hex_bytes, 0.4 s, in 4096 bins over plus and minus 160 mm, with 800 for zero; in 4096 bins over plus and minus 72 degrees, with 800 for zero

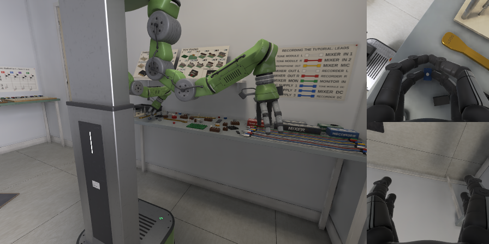R 312 155 593, 18 98 -9, 24 5 97, 126, tips 18 -74 147, 18 74 147, -18 74 147, -18 -74 147. L -281 299 1364, -57 82 -4, -8 0 100, 0, tips 18 6 143, 18 -5 142, -18 -13 146, -18 13 146. Base. Camera 1107, 1 24 97, 100 -2 0

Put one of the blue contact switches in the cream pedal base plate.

8008008008008008000008008008008008008008008008008008008008D67F46C8800800800E848008E58758006C78A98006CD8AA8009348AA800800800
